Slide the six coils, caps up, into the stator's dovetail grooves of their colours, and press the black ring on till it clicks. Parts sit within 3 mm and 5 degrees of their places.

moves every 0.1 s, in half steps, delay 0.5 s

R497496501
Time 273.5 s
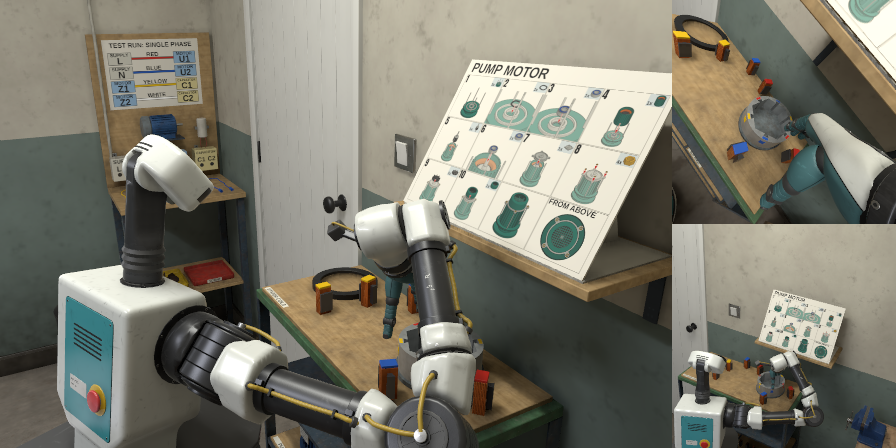C520 R530630470500600500564500577096t515488623i521606624m504606625r487607622l472604602e525626387

hold
Ri501500500r500489501l500498501
Ri502500500m501500500r500458494l502476507
Rm502500500r502436467l506446496
Rm502500500r503448447l507438468
Ri501500500r502475456l504462454
Rl502488462
Rl500500484
Rr500501495l501500495
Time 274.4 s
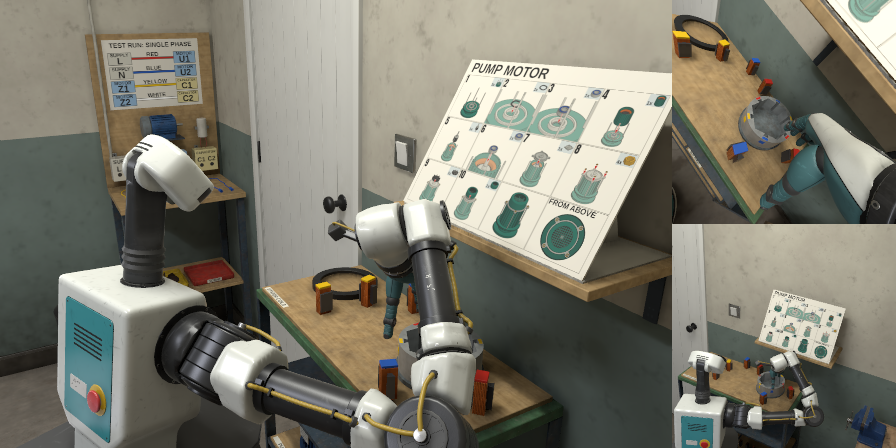C520 R530630470500600500564500577096t515488623i523605624m505606625r488564614l474578609e525625387

B500503500
B500512500
Rl500500499 B500523500
B500535501
B499546501
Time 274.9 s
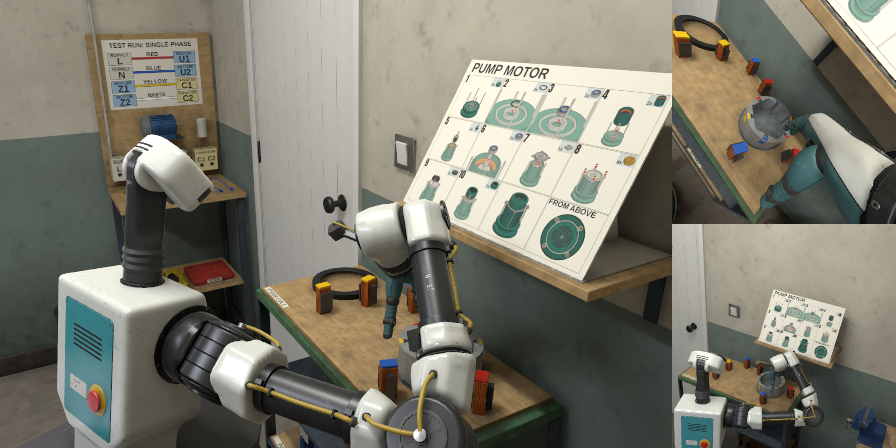C520 R530630470500600500564500577096t515488623i524605624m506606625r490539570l479539561e525625387

R485490499 B499554501
B500560501
B501564502
B501567502
B501568502
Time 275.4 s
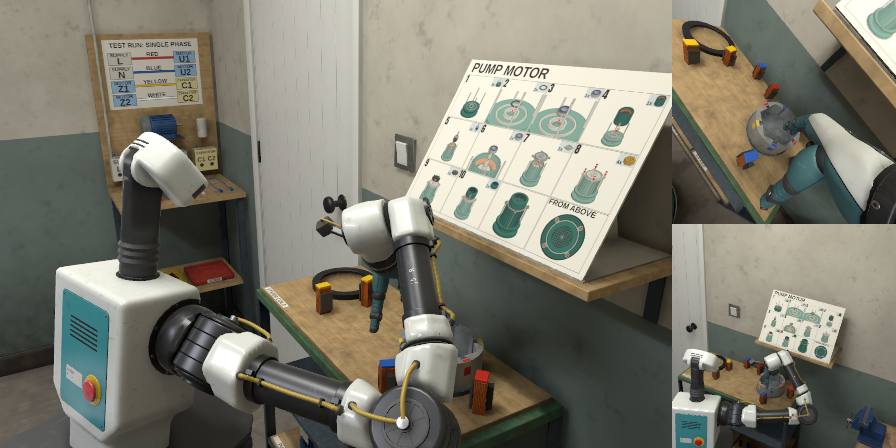C520 R520631480499600500564501577096t515488623i524605624m506606625r490540566l479539560e514625395

B500565502
B500561502
R501504489 B500555502
R502506487500500500500e507510508 B500548501
R500506487498500499500e508514511 B500538501
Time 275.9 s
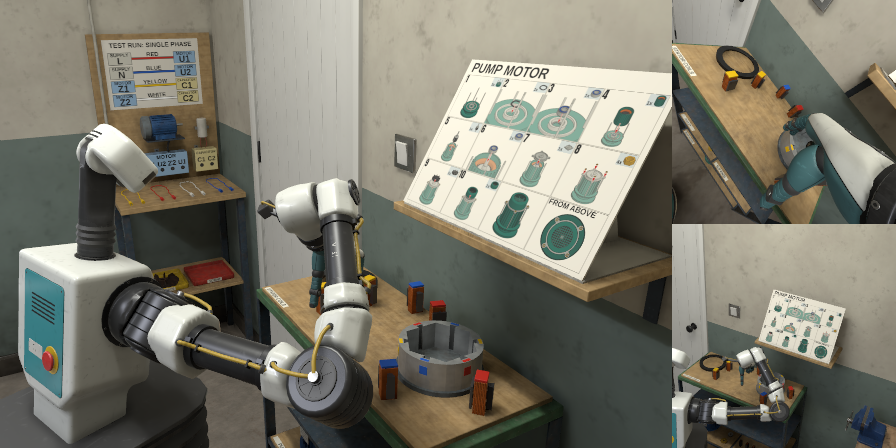C520 R492629502500600500563500577096t515488623i524605624m506606625r490540566l479539560e488624417

B500526500
B500515500
R501508485
R500506487500500500500e508514511
R497506487e509516513
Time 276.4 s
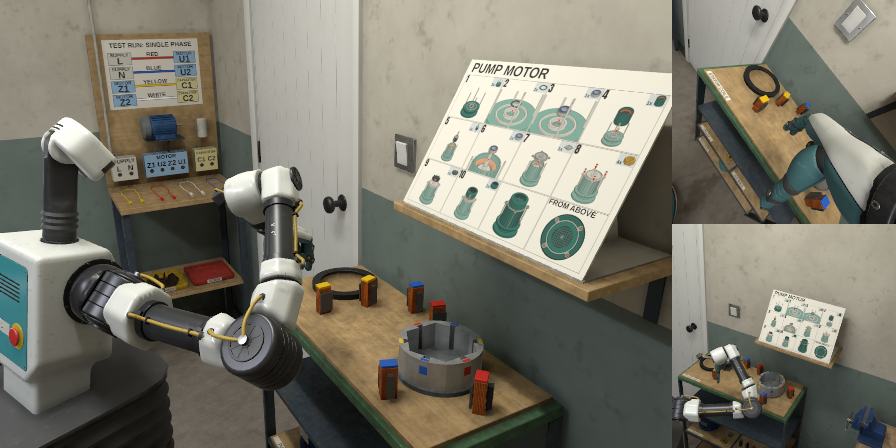C520 R472629520500600499563501578096t515488623i524605624m506606625r490540566l479539560e469623432

Re509518513
hold
hold
R496500494
R498500495
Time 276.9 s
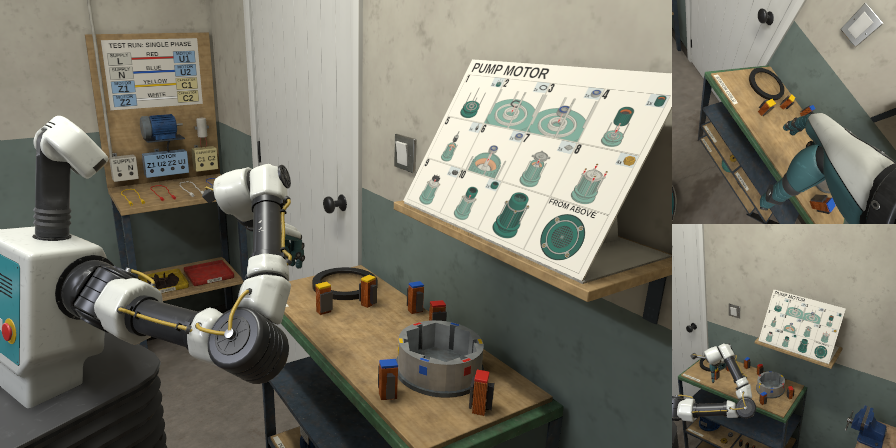C520 R469630522500600499563501577096t515488623i524605624m506606625r490540566l479539560e463623437

Re506514510
hold
hold
R494498495
R496486494e518522527
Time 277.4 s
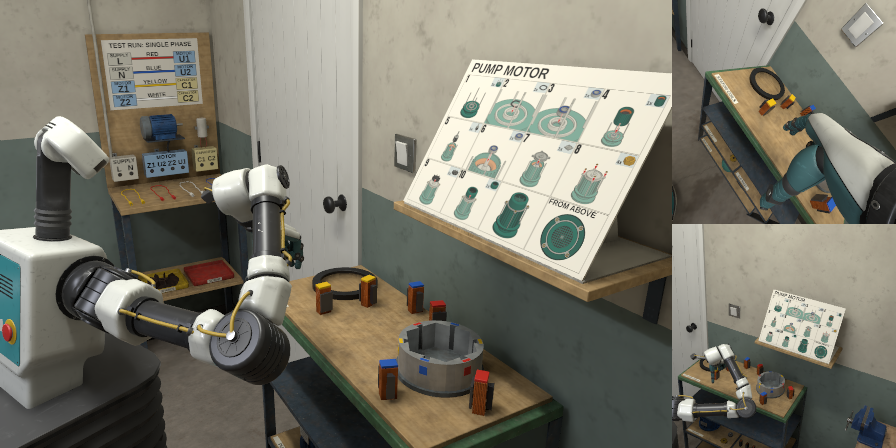C520 R468630522500600498563501577096t515488623i524605624m506606625r490540566l479539560e464624438

R496472494503500499500e512504524
R496454491e514498534
R494444495e526512563
R496440498e524502564
R496446498e514488548
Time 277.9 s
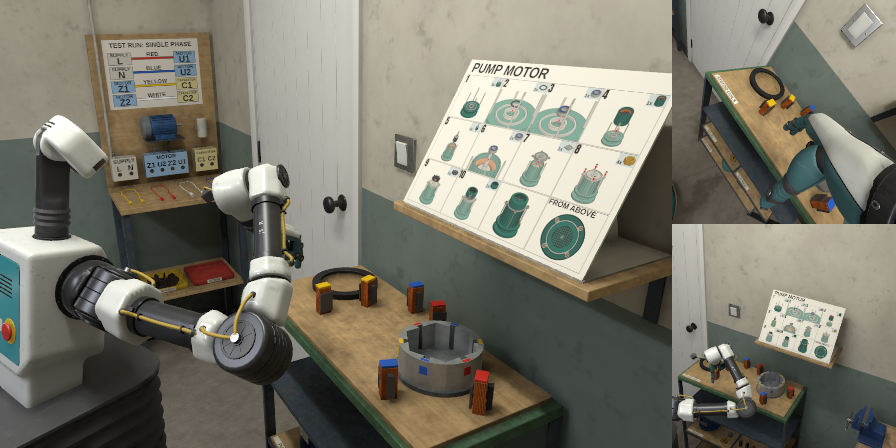C520 R468629522500600499563501578096t515488623i524605624m506606625r490540566l479539560e465626440

R496450498e505480534
R496452498e505478530
R498452499e502476528
R498452499e501476525
R498452499e501474525
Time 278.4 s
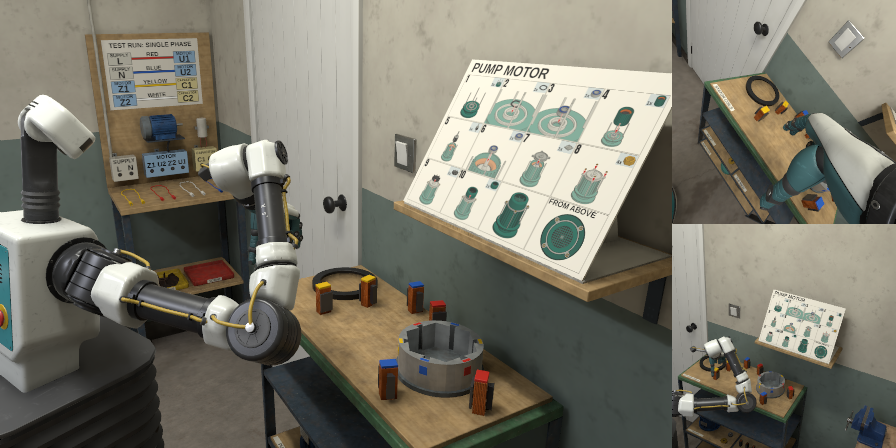C520 R468615522500600500563500578096t515488623i524605624m506606625r490540566l479539560e468621447

R496456500e499474520
R496466500e494472504
R498480499e495484502
hold
hold
